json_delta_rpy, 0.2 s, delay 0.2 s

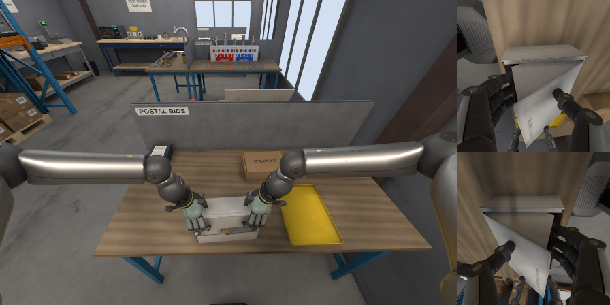R 459 -89 136, 10 30 -95, -99 -7 -13, 61, tips 0 -40 145, 23 42 147, 0 38 146, -23 36 146. L 454 88 134, 12 -29 -95, 99 -4 13, 65, tips 0 42 145, 23 -43 147, 0 -41 147, -23 -40 147. Base. Camera 139 -2 745, 75 -2 -67, -3 -100 0

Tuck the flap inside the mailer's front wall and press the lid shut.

{"right": {"position": {"x": -2.8, "y": 0.3, "z": -4.0}, "rotation": {"roll": 0.0, "pitch": -0.6, "yaw": -0.2}, "grip": 0.37}, "left": {"position": {"x": -3.3, "y": -1.0, "z": -4.0}, "rotation": {"roll": -0.4, "pitch": -0.5, "yaw": 0.9}, "grip": 0.40}}
